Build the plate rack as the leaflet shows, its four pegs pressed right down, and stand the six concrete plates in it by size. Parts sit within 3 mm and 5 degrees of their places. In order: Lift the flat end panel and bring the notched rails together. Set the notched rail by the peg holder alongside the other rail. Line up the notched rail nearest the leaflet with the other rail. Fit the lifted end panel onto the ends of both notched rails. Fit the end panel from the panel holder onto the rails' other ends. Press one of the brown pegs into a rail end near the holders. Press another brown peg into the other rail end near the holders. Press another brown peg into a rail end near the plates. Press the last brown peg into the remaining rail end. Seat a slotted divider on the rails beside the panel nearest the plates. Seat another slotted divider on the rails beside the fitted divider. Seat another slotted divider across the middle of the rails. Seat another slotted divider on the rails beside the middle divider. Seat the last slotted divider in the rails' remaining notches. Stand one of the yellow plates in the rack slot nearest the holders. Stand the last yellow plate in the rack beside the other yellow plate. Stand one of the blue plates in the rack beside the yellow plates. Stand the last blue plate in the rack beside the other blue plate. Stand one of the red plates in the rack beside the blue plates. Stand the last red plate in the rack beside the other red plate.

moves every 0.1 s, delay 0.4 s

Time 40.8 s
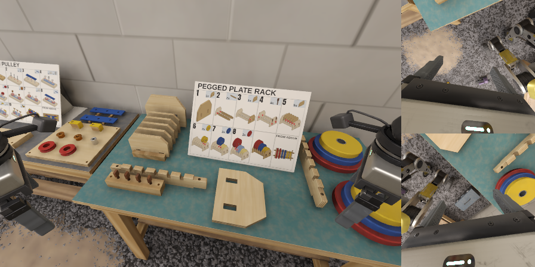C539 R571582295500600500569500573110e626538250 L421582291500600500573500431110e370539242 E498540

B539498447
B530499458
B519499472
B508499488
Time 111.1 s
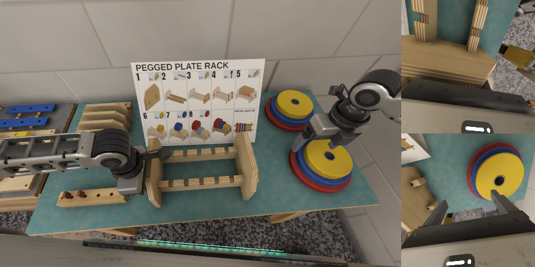C556 R579613312500600500600500508100e622548255 L458627290505600500508499400029e385560272 E504556

L452504494500500503500
L452504495500500503500
L454504494499500503500
L458504495500500503500
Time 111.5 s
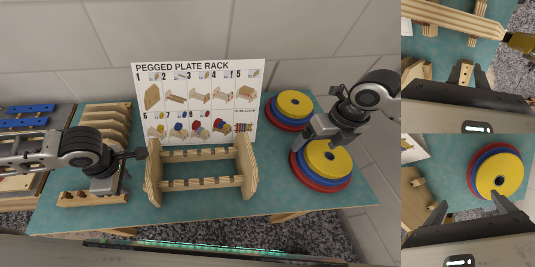C556 R579613312500600500600500508100e622548255 L438626287501600500508500400029e375548260 E504556

L467503496
L476502497500500501500
L487501499
hold
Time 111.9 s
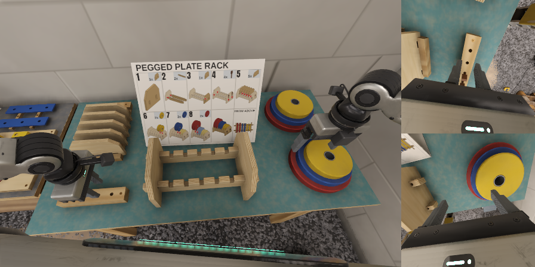C556 R579613312500600500600500508100e622548255 L420628285497600500508500400029e370536249 E504556

L500500500
hold
hold
L500507500500500501500
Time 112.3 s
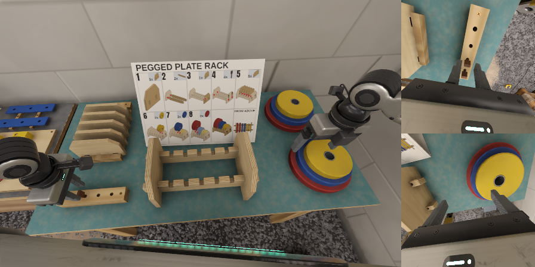C556 R579613312500600500600500508100e622548255 L411629284496600500508500400029e369532246 E504556

L499514500499500501500
L499515500
L500512500
L500507499
hold
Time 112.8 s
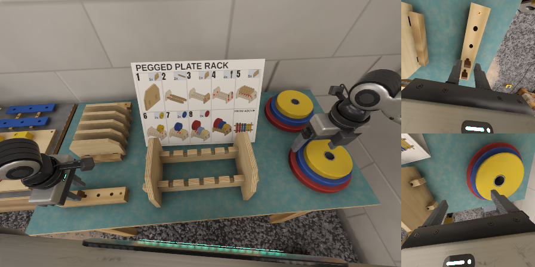C556 R579613312500600500600500508100e622548255 L411632284495600499508499400029e370534247 E504556

hold
L500500500500500500471
hold
hold
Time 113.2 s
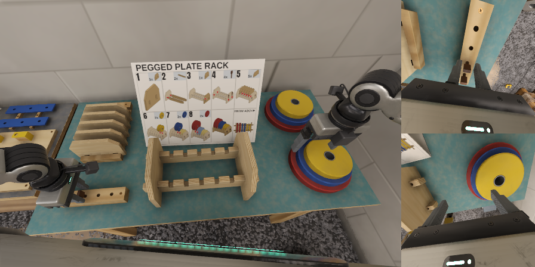C556 R579613312500600500600500508100e622548255 L411635284495600499508500400029e370536248 E504556

hold
hold
hold
L500487500
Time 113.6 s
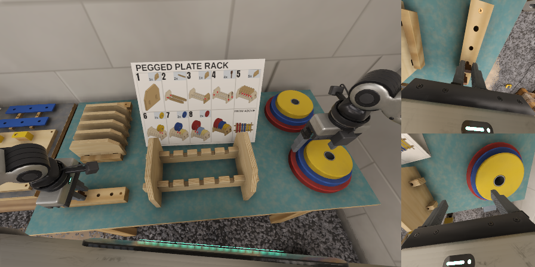C556 R579613312500600500600500508100e622548255 L411635284495600499508500400016e370536248 E504556

L501473500
L503465502
L506463505
L517464513
L528465522
L533466526
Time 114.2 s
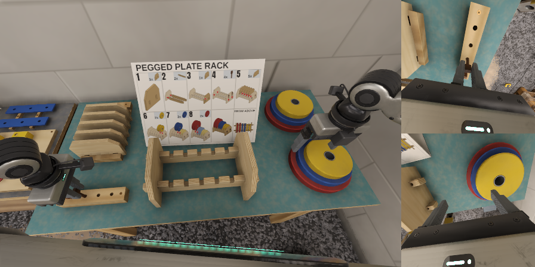C556 R579613312500600500600500508100e622548255 L412625284495600499508500400016e369531245 E504556

L534467526500499500500
L534466526e512519539
L534467526
L537469525
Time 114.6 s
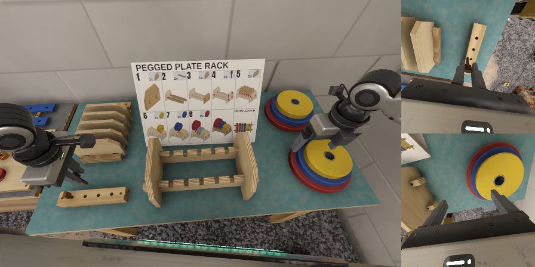C556 R579613312500600500600500508100e622548255 L424607293495600499508500400016e370534250 E504556

L540472521
L546480515
L551488508
L553493503e541500545
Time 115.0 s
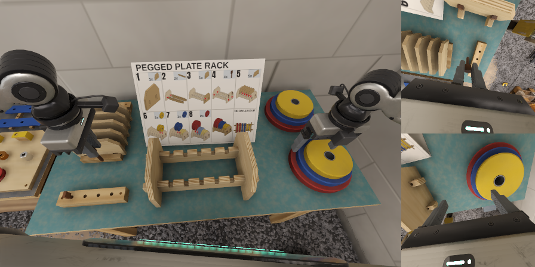C556 R579613312500600500600500508100e622548255 L437595303495600499509500400016e377542269 E504556

L554496501e541488542
L554497500e544485538
L554498499e548487533
L554497500
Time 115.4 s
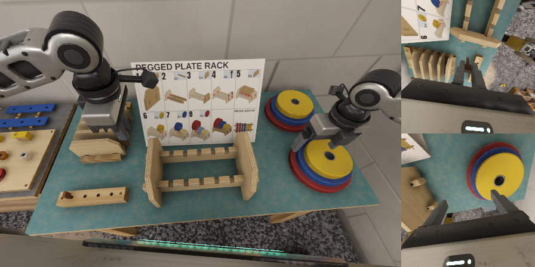C556 R579613312500600500600500508100e622548255 L459588307494600499509499400016e393546289 E504556

L554497500e551493522
L554498499e552488518
L554497500e553490513
L554497500e554496508
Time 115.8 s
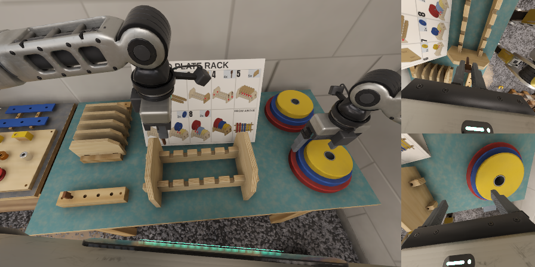C556 R579613312500600500600500508100e622548255 L486587308494600499509499400016e414541305 E504556

L553497500e552496504
Re501497501 L553497500
L554497500
L554499499
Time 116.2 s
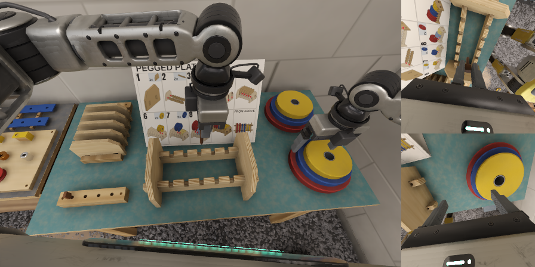C556 R579613312500600500600500508100e622548255 L506586308494600499509499400016e438537311 E504556

L551504498
L539518492
L525534486
L509543483
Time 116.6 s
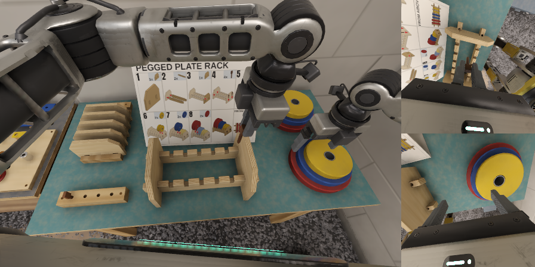C556 R579613312500600500600500508100e622547255 L533585307494600499509499400016e462535309 E504556

L499544482
L495537485
L496526489500500500500
L498513495
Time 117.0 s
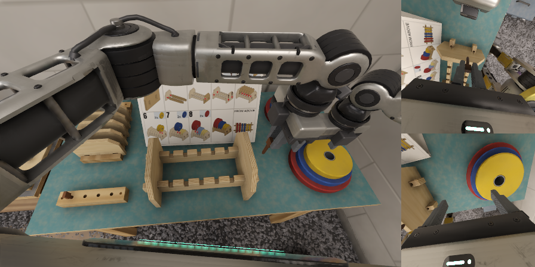C556 R579613312500600500600500508100e622547255 L542598302494600499509500400016e473542304 E504556

hold
L500500500
hold
hold
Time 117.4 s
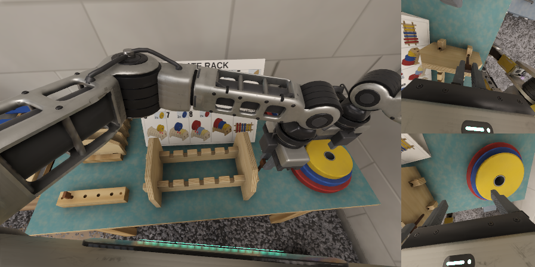C556 R579613312500600500600500508100e622547255 L541609297494600499509500400016e472548303 E504556

L497508499
L494516499
L494518499
L495515499
L497511499
L499508499
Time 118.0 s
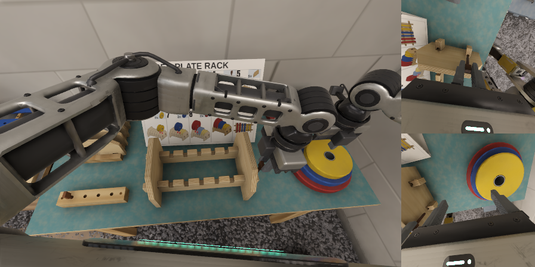C556 R579613312500600500600500508100e622547255 L539614297494600499509500400016e471550303 E504556

L500507500
L500507500
hold
hold
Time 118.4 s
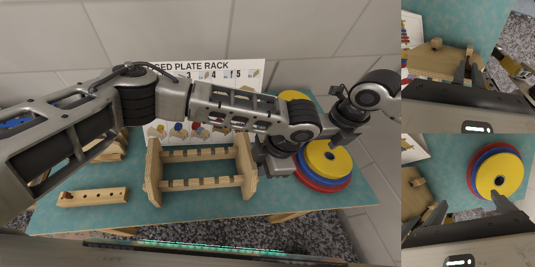C556 R579613312500600500600500508100e622547255 L538618296495600499509500400016e470553302 E504556

hold
L499508500
L499515500
L500518500
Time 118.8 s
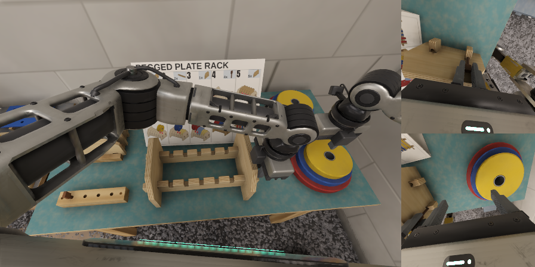C556 R579613312500600500600500508100e622547255 L538620296494600499509500400016e470554302 E504556

L500519500
L500520501
L499522500
L499517500
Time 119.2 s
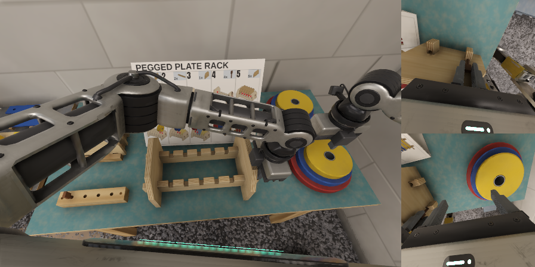C556 R579613312500600500600500508100e622547255 L538625297494600499509500400016e471556301 E504556

hold
hold
L499505501
L499502500500500500513
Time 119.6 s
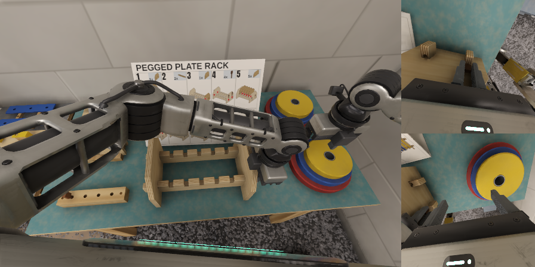C556 R579613312500600500600500508100e622547255 L539630297494600500509500400016e472559299 E504556

L499501500
hold
hold
hold
hold
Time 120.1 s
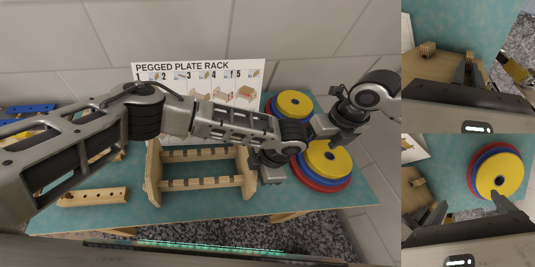C556 R579613312500600500600500508100e622547255 L538630296494600500509500400029e471559299 E504556

L502486501
L504470501
L505458503
L502453506
L494455514
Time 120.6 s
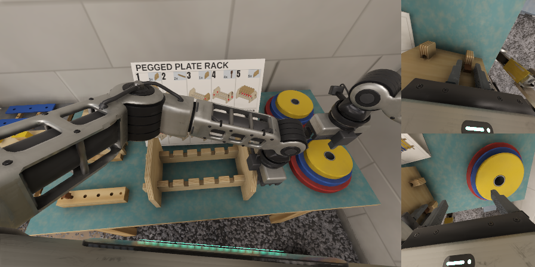C556 R579613312500600500600500508100e622547255 L538629296494600500509500400029e471558300 E504556

L483461519e482478514
L468473514e467484515
L455486505e454492514
L449495499
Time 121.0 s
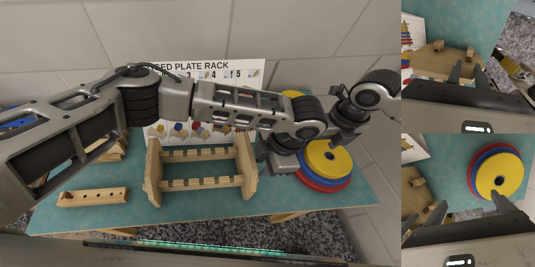C556 R579613312500600500600500508100e622547255 L538608300494600500509500400029e470549304 E504556

L448500495
L448502493
L447503492499500500500
L447503492
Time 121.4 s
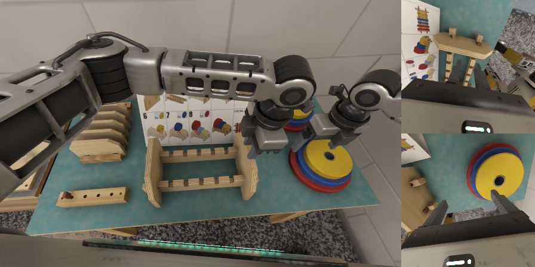C556 R579613312500600500600500508100e622547255 L521600303495600500509501400029e452545309 E504556

L448503492
L448503492
L447504492
L447503493
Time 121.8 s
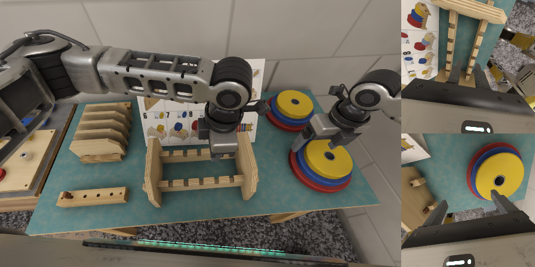C556 R579613312500600500600500508100e622547255 L498601300495600500509500400029e429545308 E504556

L448503493e449490471
L448503492
L448502493
L448504493
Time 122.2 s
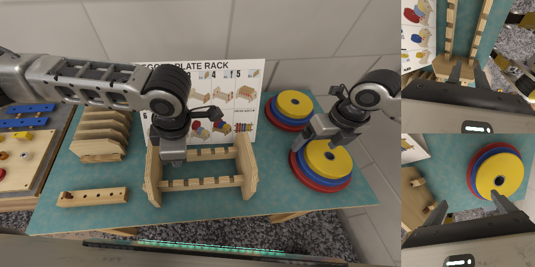C556 R579613312500600500600500508100e622547255 L475602297495600500509500400029e405544299 E504556

L449506492
L450510492
L451514491
L452519491500500500500
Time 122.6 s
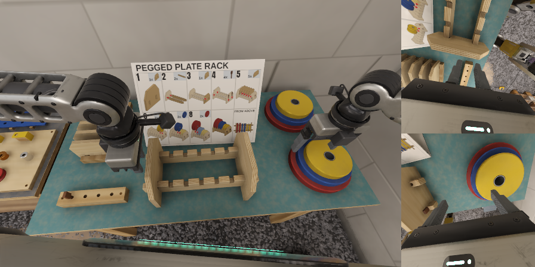C556 R579613312500600500600500508100e622547255 L455603294495600499509500400029e384539281 E504556

L454524491
L456527491
L458529491
L459529491
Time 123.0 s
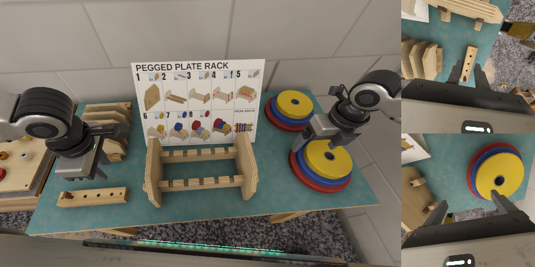C556 R579613312500600500600500508100e622547255 L433608290495600499509500400029e372534257 E504556

L461527492
L469521494
L479515495
L489507497
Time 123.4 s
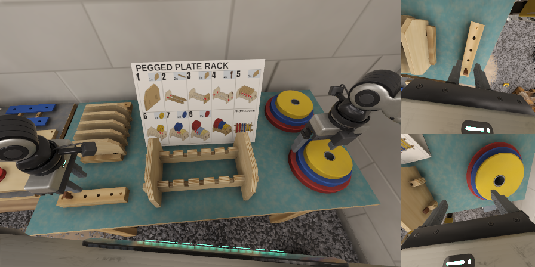C556 R579613312500600500600500508100e622547255 L411622285495600499509500400029e369530243 E504556

hold
L500500500
hold
hold
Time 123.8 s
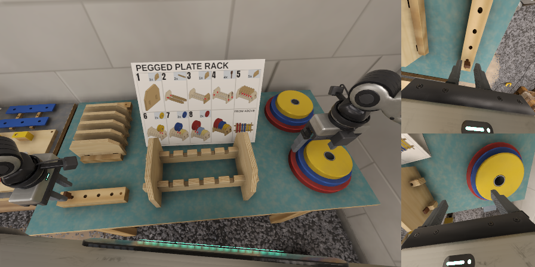C556 R579613312500600500600500508100e622547255 L401629283495600499508500400029e369528240 E504556

hold
L500507501
L500513501500501500500
L500514500
L500512500
